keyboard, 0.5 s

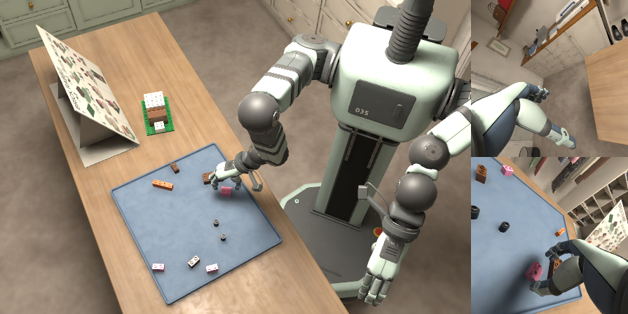R -23 1225 754, 0 100 1, -100 0 10, 51, tips 13 7 105, 20 71 105, 6 71 105, -9 34 55. L 269 890 344, 0 100 0, 41 0 91, 81, tips 13 10 103, 18 -89 104, 3 -89 105, -11 -90 102. Base. Camera 1280, 0 82 58, 100 0 0

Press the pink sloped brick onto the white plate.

R> a1 f21 w1 q1 x12 thumb 0 6 0 index 0 -8 0 middle 0 -7 0
